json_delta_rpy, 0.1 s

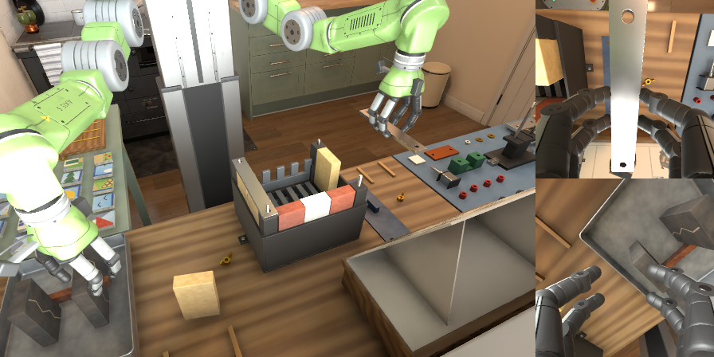R 575 -357 168, 0 -1 -100, -70 -71 1, 51, tips 18 -33 147, 18 34 147, -18 33 147, -18 -33 147. L 484 338 238, 0 0 -100, 1 100 0, 26, tips 17 21 146, 18 -21 146, -18 -21 146, -18 21 146. Base. Camera 979 -189 631, -71 29 -64, 39 92 -1

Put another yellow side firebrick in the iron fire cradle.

{"right": {"position": {"x": 6.3, "y": 23.4, "z": -1.2}, "rotation": {"roll": 0.1, "pitch": 0.3, "yaw": -8.5}}, "left": {"grip": 0.08, "index": {"index_x": 0.0, "index_y": -1.0, "index_z": 1.0}, "middle": {"middle_x": 0.0, "middle_y": -0.1, "middle_z": 1.0}, "ring": {"ring_x": 0.0, "ring_y": 0.0, "ring_z": 1.0}}}
